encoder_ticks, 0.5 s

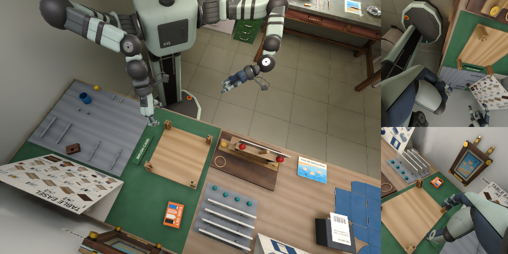R joints 150 38 44 121 57 -5 24, 485 -189 304, 2 36 -93, 84 -51 -18, 61, tips 12 2 105, 20 74 105, 5 77 105, -8 34 56. L joints 118 58 62 106 31 -50 108, 468 112 306, 27 -96 -6, 53 10 84, 0, tips 18 -37 68, 14 -40 105, 5 -37 63, -8 -34 56. Torso joints 765. Base. Camera 854 -217 962, -38 18 -91, 36 93 3
3755,2481,2553,3427,2697,1985,2324,61,12,2,105,20,74,105,5,77,105,-8,34,56,3394,2711,2759,3253,2399,1475,3278,0,18,-37,68,14,-40,105,5,-37,63,-8,-34,56,765,0,0,2048

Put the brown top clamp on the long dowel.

3819,2732,2402,3482,2706,2095,2006,46,13,10,105,20,72,105,5,72,105,-8,34,55,3395,2710,2759,3252,2399,1475,3279,0,18,-37,68,14,-40,105,5,-37,62,-8,-34,56,764,0,0,2048
